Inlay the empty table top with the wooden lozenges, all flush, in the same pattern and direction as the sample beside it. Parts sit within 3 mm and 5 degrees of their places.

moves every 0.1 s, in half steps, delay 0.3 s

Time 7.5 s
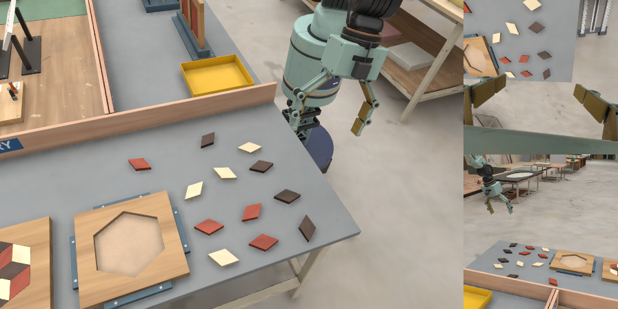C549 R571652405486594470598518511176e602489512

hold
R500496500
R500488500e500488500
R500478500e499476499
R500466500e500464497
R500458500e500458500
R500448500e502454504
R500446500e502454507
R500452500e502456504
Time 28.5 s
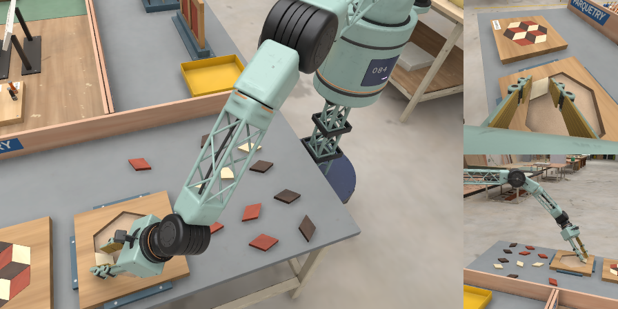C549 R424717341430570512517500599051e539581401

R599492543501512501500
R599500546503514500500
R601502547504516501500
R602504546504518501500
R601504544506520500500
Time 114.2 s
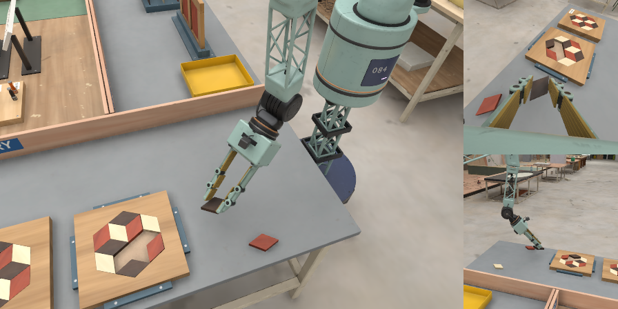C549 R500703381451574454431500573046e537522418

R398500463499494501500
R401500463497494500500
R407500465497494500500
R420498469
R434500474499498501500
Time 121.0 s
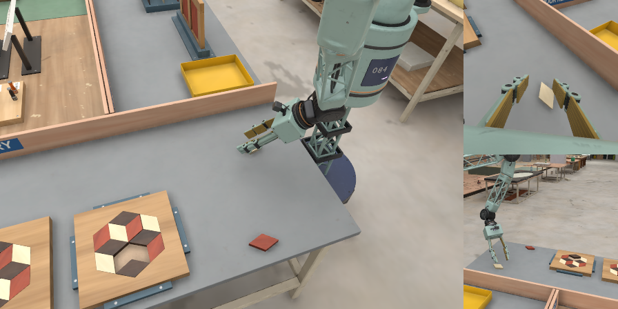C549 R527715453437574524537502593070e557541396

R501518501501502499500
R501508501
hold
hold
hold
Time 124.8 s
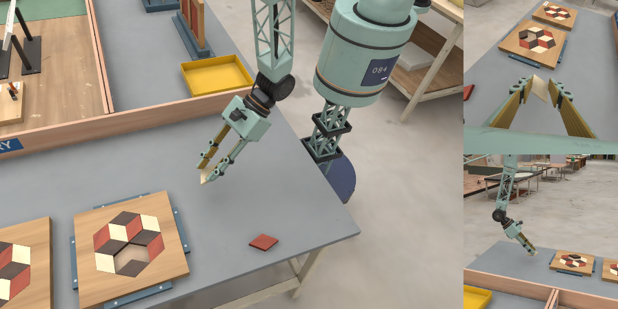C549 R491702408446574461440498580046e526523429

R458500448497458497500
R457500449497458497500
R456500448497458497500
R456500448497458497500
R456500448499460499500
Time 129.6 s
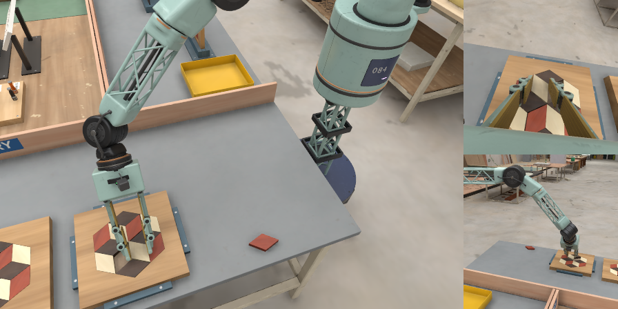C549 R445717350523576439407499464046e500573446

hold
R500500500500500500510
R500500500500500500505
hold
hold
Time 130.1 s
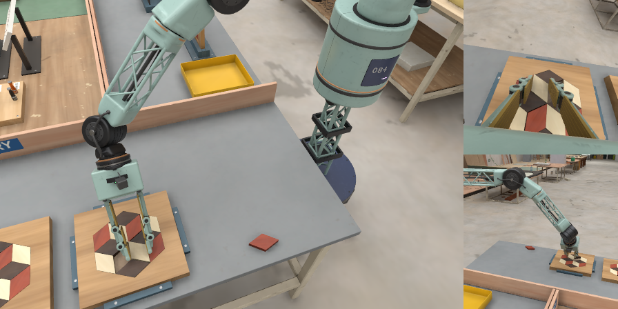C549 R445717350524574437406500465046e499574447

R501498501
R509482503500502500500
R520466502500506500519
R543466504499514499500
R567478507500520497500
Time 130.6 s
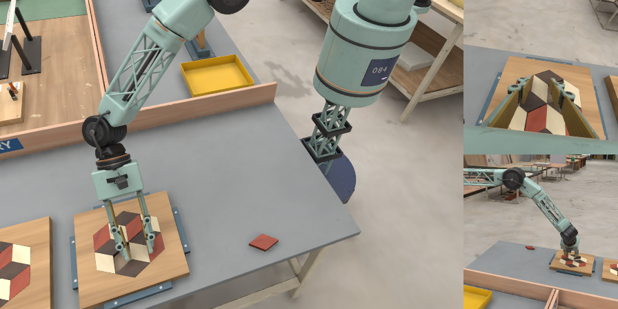C549 R445717350524574437407500465051e499574447

R580488511501524499500
R581492510501526499500
R580500508501526499500
R574504509501524499500
R571502509501524499500
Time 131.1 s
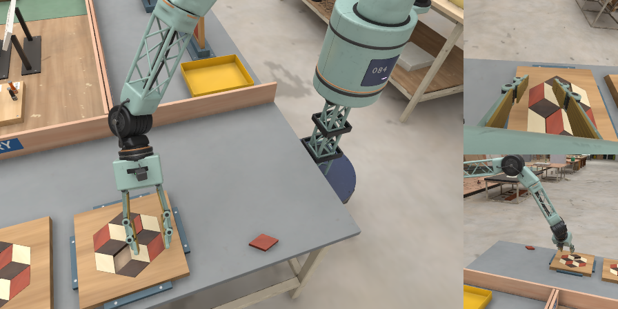C549 R457711351514573433402499479070e504553445

R567502507501526496500
R565504506501526496500
R565502506501526499500
R565502506500526500500
R567502507500528500500
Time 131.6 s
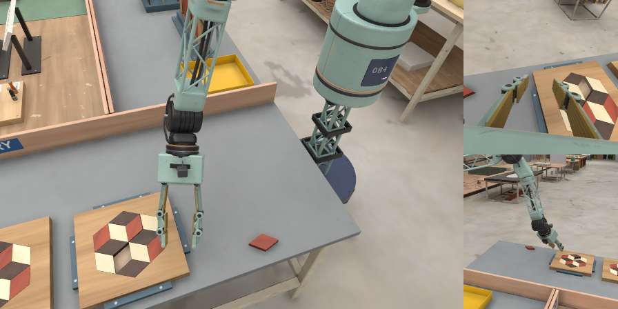C549 R476711354497573431400500504070e513539437

R570504507500532500500
R577502506500534500500
R584502507500538500500
R588504508500540500500
R595504509500540500500
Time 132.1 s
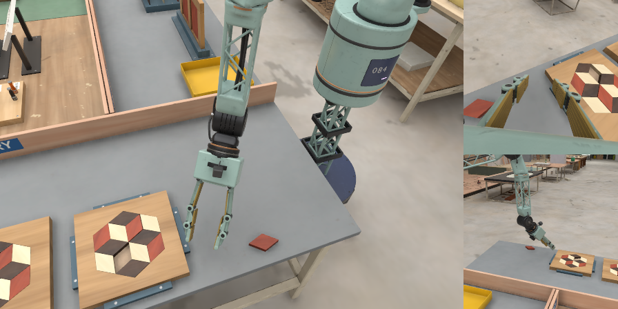C549 R494711356479572434405500530070e525534425

R597504508500540503500
R599506508500540503500
R597512508500538503500
R588522508500532503500
R571534506501524501500
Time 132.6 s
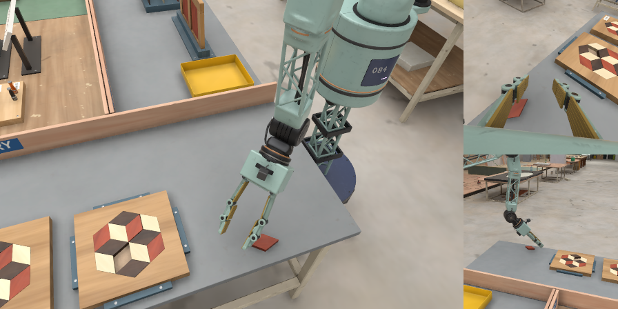C549 R517712359459572444420501560070e549534403

R543540501501514501500
R518536498
R506526497
R501514499
R499506499
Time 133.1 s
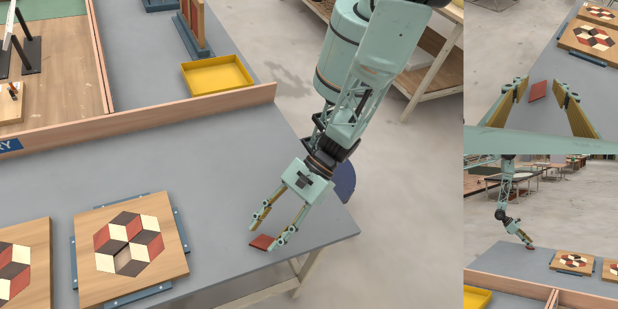C549 R537718362446571455437501578070e576541385

hold
hold
R500500500500502500500
hold
R500500500500500500500
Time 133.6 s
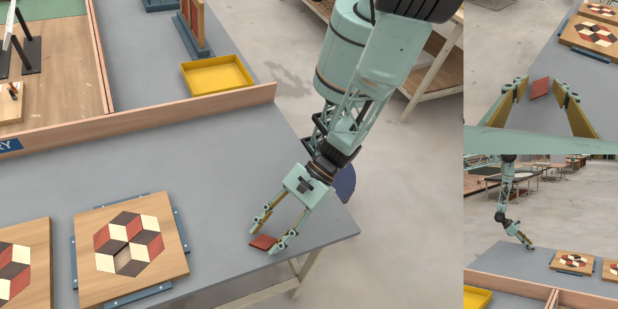C549 R537722361445571456437501578070e577545384

hold
hold
hold
R500500500500500500460
R500500500500500500460
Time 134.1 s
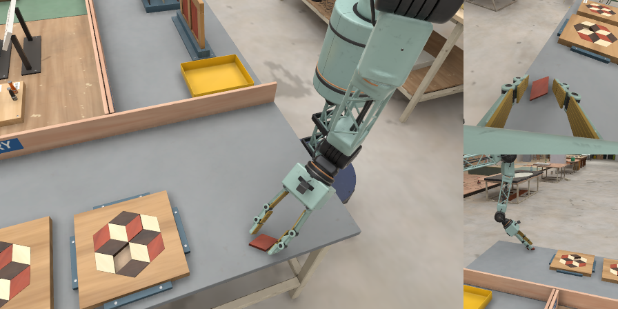C549 R537722361445571456438501578070e577545384

R500500500500500500460
R500500500500500500460
R500500500500500500460
R500500500500500500490
R500492500500500500490
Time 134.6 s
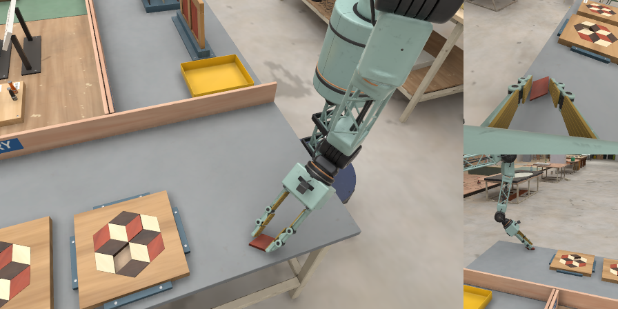C549 R537722361445571456438501578050e577545384

R497474500500500500490
R484456499500496500500
R453446495500486500500
R422450487501476499500
R402460485500468497500
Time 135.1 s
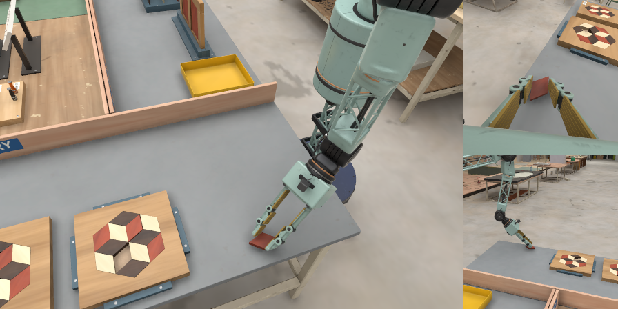C549 R537719361445571455437501578046e577543384

R393468486497464497500
R390474486497460497500
R392478487497458497500
R395480487497458497500
R399484488499460499500
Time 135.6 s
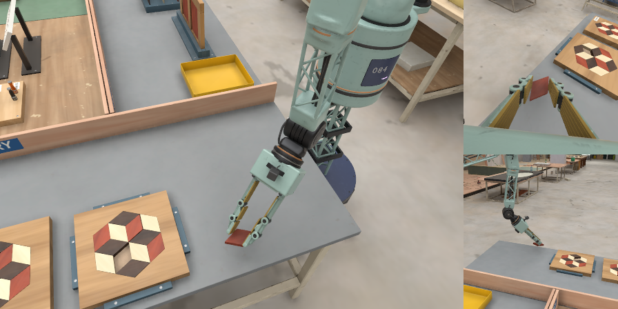C549 R518709358454571447423499564046e555530401

R408488491499462499500
R415490492497464500500
R420494492497468500500
R425496490497470500500
R427496490499472499500
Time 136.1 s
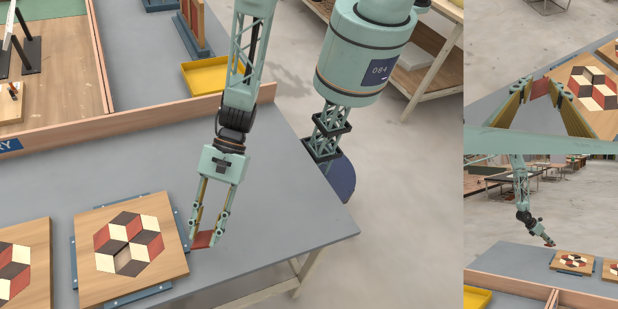C549 R492704355476572435406500534046e528527425

R428498493500472500500
R426500491499474501500
R425500490497474503500
R423500489497474500500
R419500488497474500500
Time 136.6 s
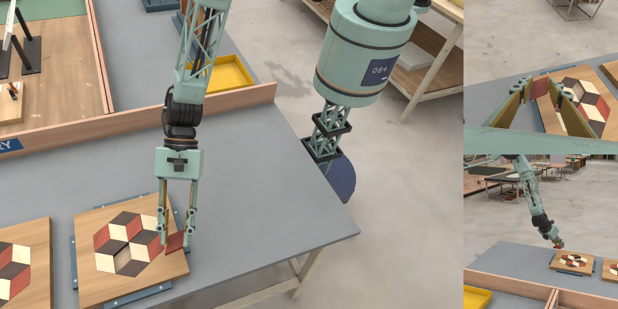C549 R471703352497572430400501505046e514534438

R419500487499474501500
R416500488497476503500
R420500486494480503500
R427500487494484503500
R440500488494490503500
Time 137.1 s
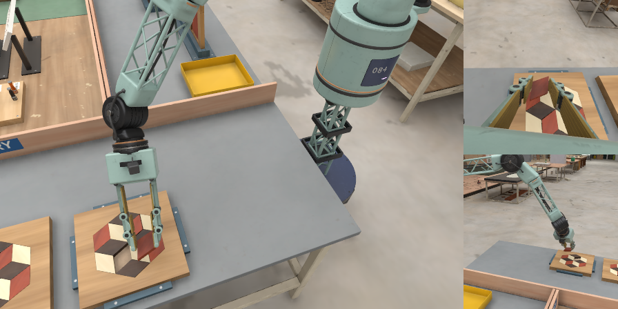C549 R452703349514572432402502481046e503550446

R457500490494494503500
R473502491494498503500
R488500495496500502500
hold
R500500500
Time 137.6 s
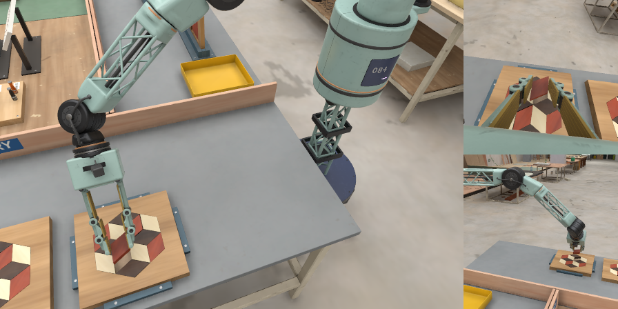C549 R434703347525572435406501466046e498573450

hold
hold
hold
hold
hold
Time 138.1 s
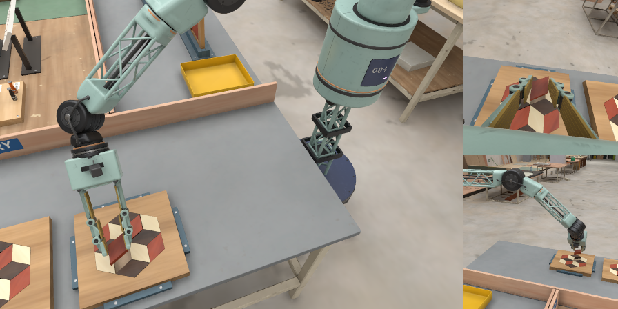C549 R433703347524571434406500466046e497575450

hold
R499516501506500500500
R500532503513500498500
R500544500515500498500
R500542497515500498500
R500532497511500500500
R500522494506502500500
R499514499501502501500
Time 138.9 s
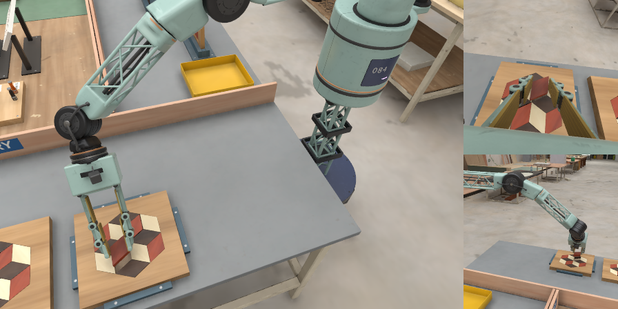C549 R433709347526575439406504466046e498582448

R499512499
R498508496
R498504493
R498506493496500502500
R500508500490500502500
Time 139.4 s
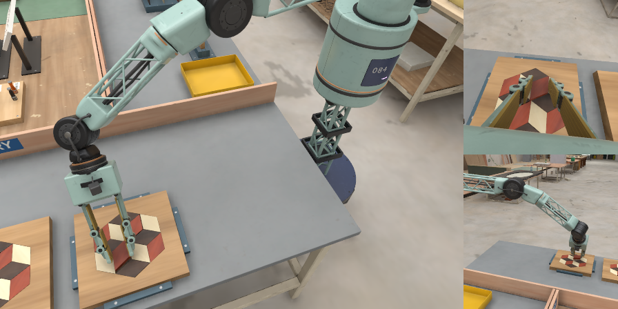C549 R433715346526578443406507466046e499589447

R502510504487500502500
R500508506485500502500
R500506503487500502500
R500504503490500502500
hold
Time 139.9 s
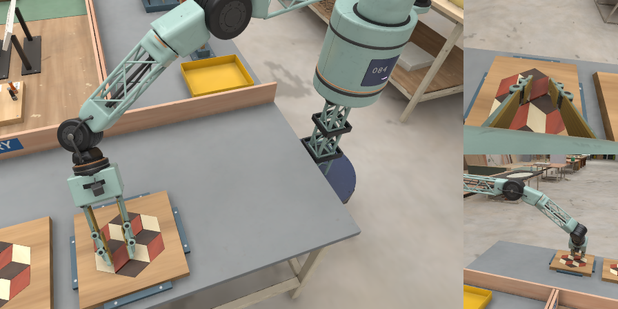C549 R433716346525575439406504466046e499590448

hold
R500500500
hold
R500502500499500499510
R500500500499500499505
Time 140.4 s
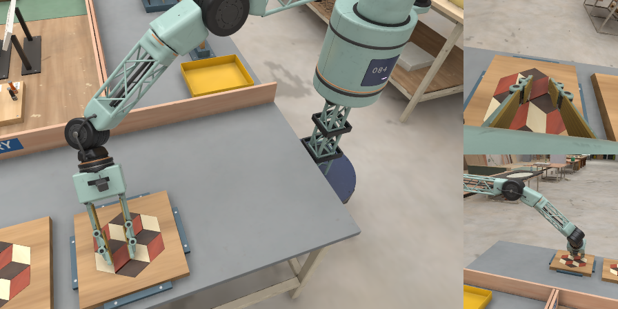C549 R433717346524571434406500466046e497590450

hold
hold
R500498500
R500486500
R501466501500500500540
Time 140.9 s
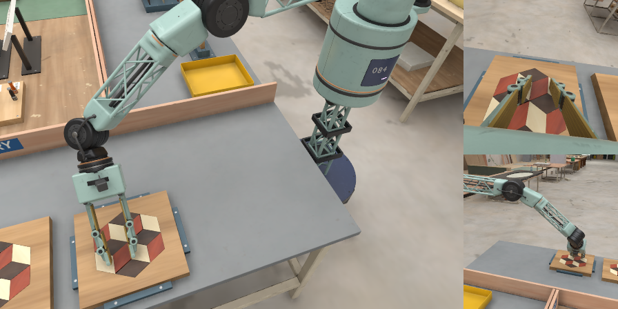C549 R433717346524571434406500466056e497591450

R500440508500500500540
R499424518501500501540
R499418537503500500540
R498422552501498499529
R498432558
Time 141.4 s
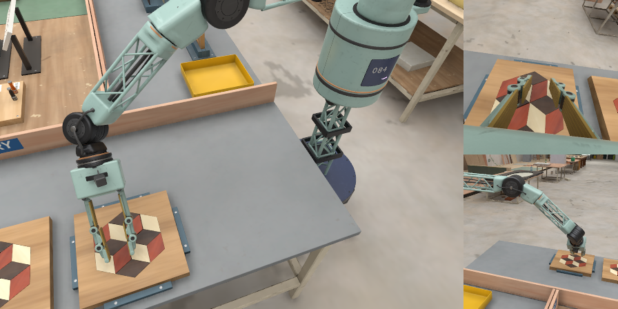C549 R433711347524570433406500466057e497583450

R499442554
R500452544
R499462537
R501474525
R501484517
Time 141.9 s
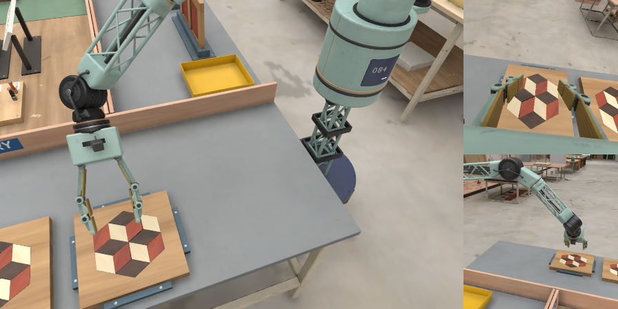C549 R433692359523570433406499467100e495558457

R500492508
hold
R500500500501500499500
hold
hold
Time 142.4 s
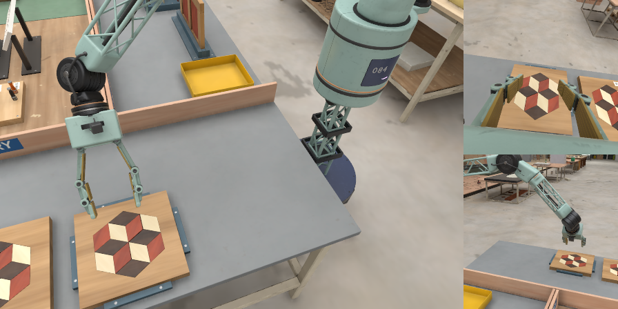C549 R433685365524571433406500466100e495551461

hold
hold
hold
hold
hold
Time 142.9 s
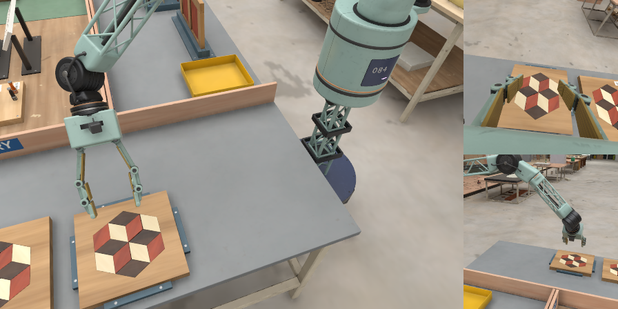C549 R433685365524571434406500466100e495551461

hold
hold
hold
hold
hold
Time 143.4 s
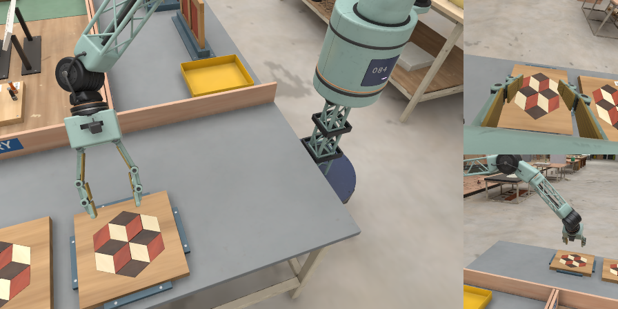C549 R433685365524571434406500466100e495551461

done
